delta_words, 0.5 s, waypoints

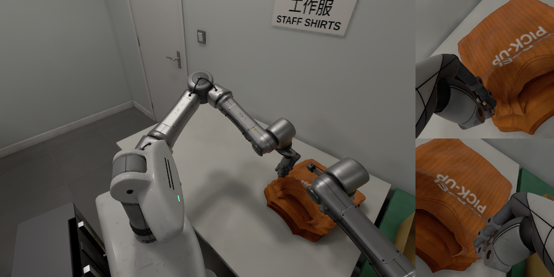R 389 633 389, -21 97 -13, 83 24 51, 0, tips 18 46 131, 25 53 135, 5 49 132, -11 55 131. L 290 636 553, -21 97 -13, -83 -25 -51, 0, tips 18 -47 133, 26 -56 136, 6 -53 135, -11 -55 132. Base. Camera 792, -1 63 78, 100 2 0

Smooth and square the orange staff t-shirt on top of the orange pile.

R right 15 down 31 away 2 tipleft 1t499491502i500502501m501505503 L right 12 down 34 away 6 tipaway 2 tipright 2 open 1t501499499i499501500m500500500r500500500 B500500500
